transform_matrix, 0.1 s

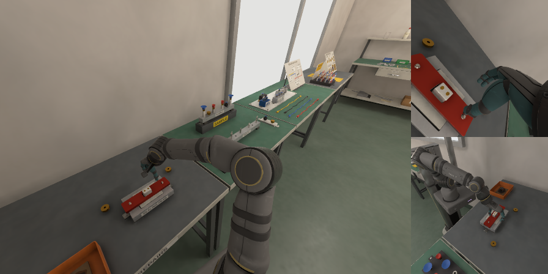R 532 50 103, 0 -1 -100, 95 30 0, 59, tips 13 4 104, 18 75 105, 4 75 105. Base. Camera 13 111 626, 69 -44 -58, -54 -84 0
matrix: -0.302 0.953 0.002 0.532 0.953 0.302 -0.015 0.050 -0.014 -0.003 -1.000 0.103; gripper: 0.059; thumb: 0.013 0.004 0.104; index: 0.018 0.075 0.105; middle: 0.004 0.075 0.105
base: 0.000 0.000 0.000

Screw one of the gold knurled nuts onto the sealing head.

matrix: -0.431 0.902 0.000 0.578 0.902 0.431 -0.003 -0.007 -0.003 -0.001 -1.000 0.096; thumb: 0.013 0.004 0.105
